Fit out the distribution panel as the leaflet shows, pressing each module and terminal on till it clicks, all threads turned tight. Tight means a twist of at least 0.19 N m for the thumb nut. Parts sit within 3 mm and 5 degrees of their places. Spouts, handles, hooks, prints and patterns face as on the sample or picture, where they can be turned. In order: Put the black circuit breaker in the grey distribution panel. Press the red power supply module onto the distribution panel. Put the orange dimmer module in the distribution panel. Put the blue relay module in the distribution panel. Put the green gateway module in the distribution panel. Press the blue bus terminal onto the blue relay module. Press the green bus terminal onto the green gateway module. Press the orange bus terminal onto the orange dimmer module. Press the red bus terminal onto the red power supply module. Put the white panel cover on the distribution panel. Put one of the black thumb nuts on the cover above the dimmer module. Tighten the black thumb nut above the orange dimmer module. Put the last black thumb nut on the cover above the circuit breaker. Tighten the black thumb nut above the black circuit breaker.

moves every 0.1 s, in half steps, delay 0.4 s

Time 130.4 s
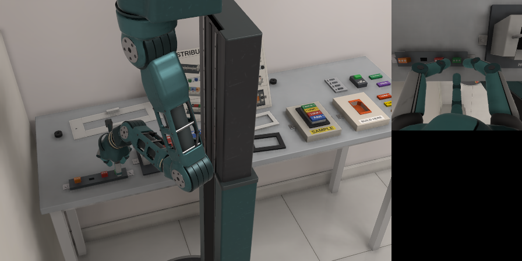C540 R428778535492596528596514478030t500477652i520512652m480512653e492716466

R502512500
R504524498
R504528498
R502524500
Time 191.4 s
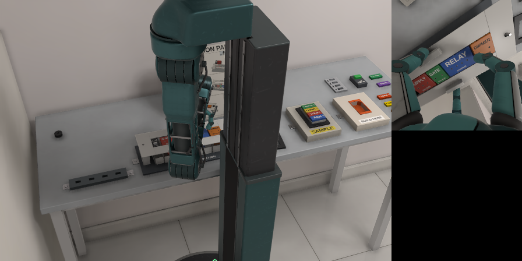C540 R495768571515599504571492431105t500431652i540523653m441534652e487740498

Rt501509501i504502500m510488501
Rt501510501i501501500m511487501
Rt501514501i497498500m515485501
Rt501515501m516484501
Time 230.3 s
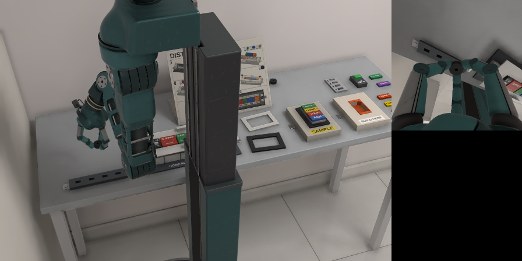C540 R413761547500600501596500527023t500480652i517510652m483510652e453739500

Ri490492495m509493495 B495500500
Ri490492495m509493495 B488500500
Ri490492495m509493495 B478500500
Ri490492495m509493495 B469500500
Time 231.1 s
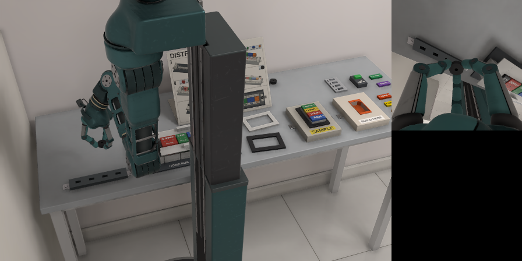C540 R420762549500600500596500527023t500480652i517510652m483510652e461739503

Rt500509496i490492495m509493495 B434500500
Ri491492495m509493495 B430500499
Ri491492495m509493495 B427500499
Ri491492495m509493495 B426500499
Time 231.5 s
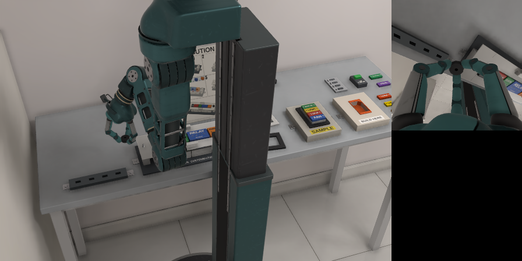C540 R441761555500600500596500527023t500480652i517510652m483510652e482739509

Ri491492495m509492495 B426500500
Ri491492495m509492495 B427500500
Ri491492495m509492495 B428500499
Ri491492495m509492495 B433500499
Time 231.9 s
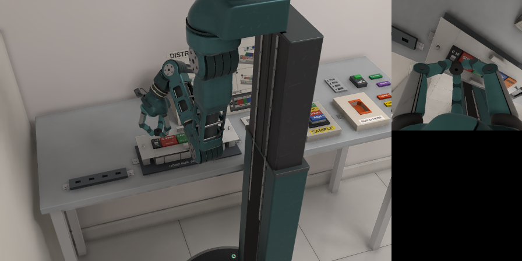C540 R470761563500600500596500527023t500480652i517510652m483510652e510739517

Ri491492495m509492495 B437500499
Ri491492495m509492495 B443500500
Ri491492495m509492495 B449500500
Ri491492495m509492495 B457500500
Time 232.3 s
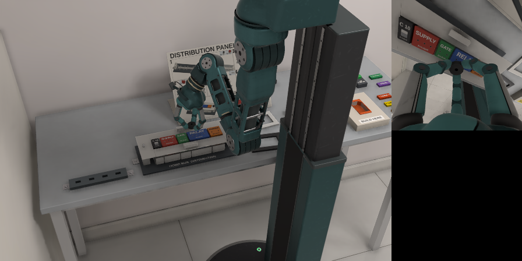C540 R498761572500600500596500527023t500480652i517510652m483510652e538739525

Ri491492495m509492495 B466500499
Ri491492495m509492495 B475500499
Ri491492495m509492495 B484500500
Ri491492495m509492495 B493500500
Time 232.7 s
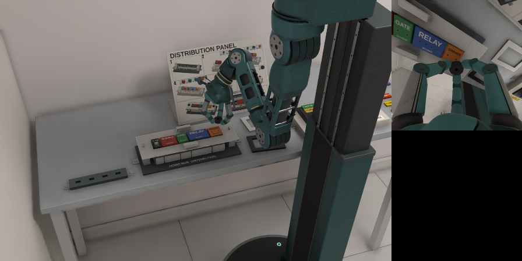C540 R519761578500600500596500527023t500480652i517510652m483510652e558739531

Ri491492495m508492495
Ri491492495m508492495
Ri491491495m508492495
Ri491491495m508492495
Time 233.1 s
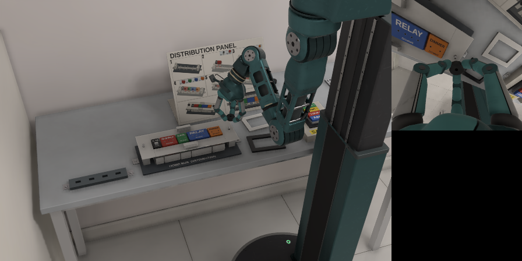C540 R526761580500600500596500526023t500480652i517510652m483510652e566739533

Ri491491495m508492495
Ri491491496m508492496
Ri491491495m508492496
Ri491491495m508492496
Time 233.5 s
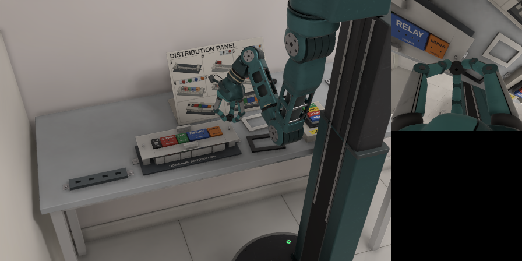C540 R526761580500600500596500526023t500480652i517510652m483510652e565739533

Ri491491495m509492496
Ri491491495m509492495
R500500500i491491495m509492495
R496502500500498500500i491491495m508492495
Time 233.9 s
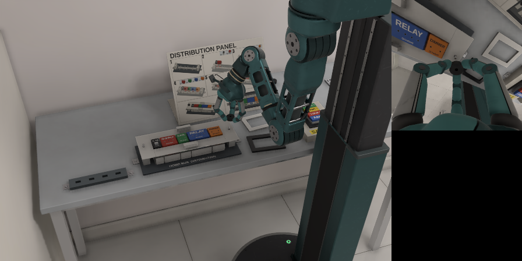C540 R526761580500600500596500526023t500480652i517510652m483510652e565739533

R494504498i491491495m508492495
R494502498500498500500i491491495m508492495
Ri491491495m508492496
Ri491491495m508492496
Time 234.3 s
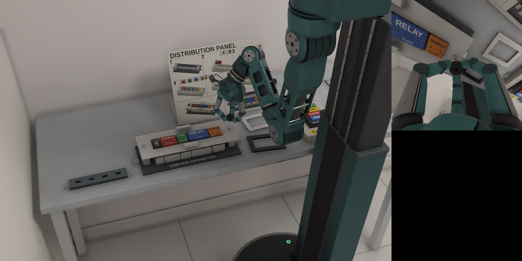C540 R526762580500600500596500527023t500480652i517510652m483510652e565739533

Ri491491495m508492496
R502506502i491491495m508492495
R502518502i491491495m508492495
R502526500i491491495m508492495
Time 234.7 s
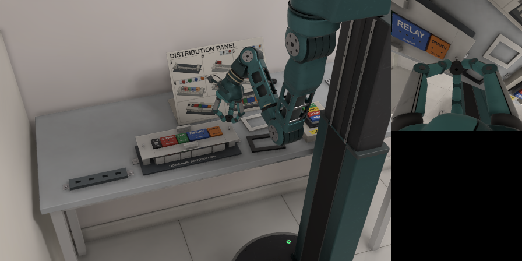C540 R525762579500600500596500528023t500480652i517510652m483510652e565739533

R500524500500500502500i491491495m508492496
R500518500i491491495m508492496
R500516500i491491495m508492496
R500514500i491491495m508492496
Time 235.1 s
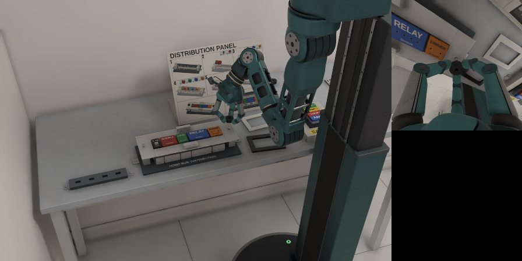C540 R525765580500600500596500528023t500480652i517510652m483510652e566739532

R500514500i491491495m508492495
R500514500i491491495m508492495
R500514500i491491495m508492495
R500510500500514500500i491491495m508492496
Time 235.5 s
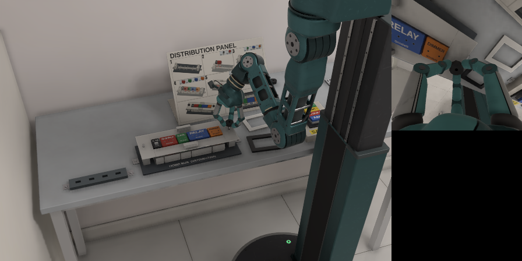C540 R525768580499600500596501528023t500480652i517510652m483510652e567739530

R500504500500538500500i492491495m508492496
R500500500500558500500i492491495m508492496
R500500500500568500500i492491495m508492496
R500500500500570500500i492491495m508492495
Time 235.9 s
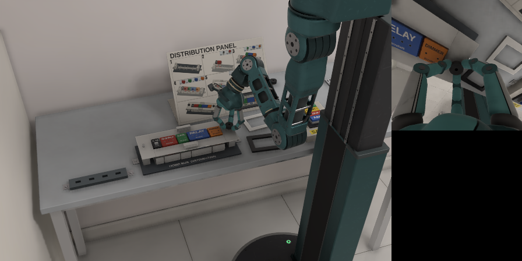C540 R525771580499600500597501525023t500480652i517510652m483510652e567740529

R502500500500568500500i492491495m508492495
R502500500500568500500i492491495m508492495
R500500500500568500500i492491496m508492496
R500500502502554500500i493491496m508492496
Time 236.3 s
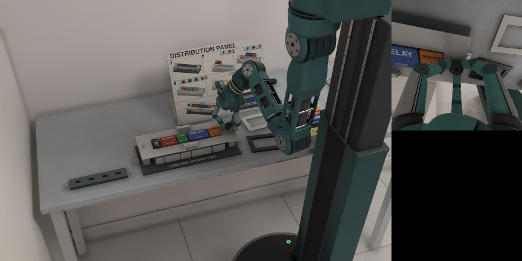C540 R525771580499600500598501481023t500479652i517510652m483510652e570740523

Ri492491496m508492496
R502500502500508500500t500510496i492491496m508492496
Ri492491496m508492496
Rt500509496i493491495m508492495
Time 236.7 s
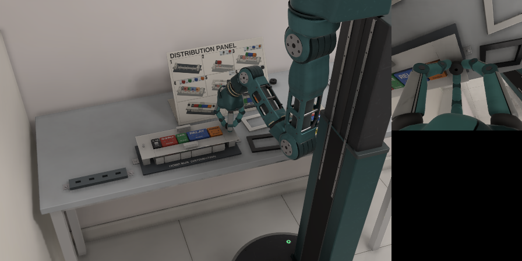C540 R525771579499600500580501440023t500479652i517510652m483510652e573740518

Rt500505498i496496498m504496498
Rt500499500i499500500m501500500
Ri501500500m499500500
Rt500498500i502501500m499501500
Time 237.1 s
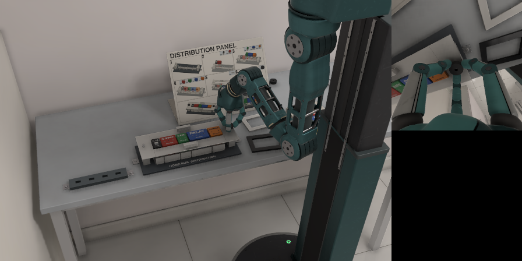C540 R525771580499600500578501437024t500479652i517510652m482510652e573740518

Rt500498500i502501500m498501500
Rt500497500i503502500m498501500
Rt500496500i506503500m495503500
Rm496502500
hold
Rt500499500
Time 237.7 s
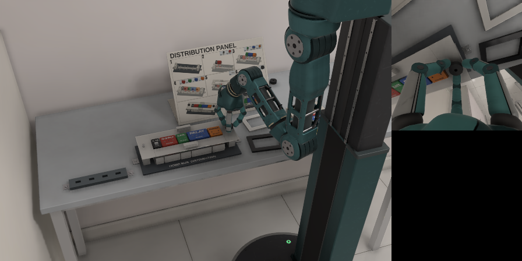C540 R525771580499600500578501437030t500476652i519511653m480512653e573740518

R510500499498500504500
R530500496495500510500
R530498504495500512500
R512498523
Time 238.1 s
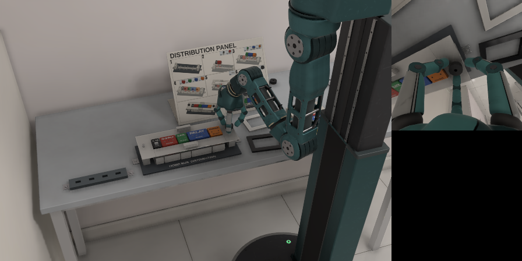C540 R525771580499600500578501437038t500473652i524514653m476514653e573740518

R484500531
R462500525
R454498505
R457496485m507496498
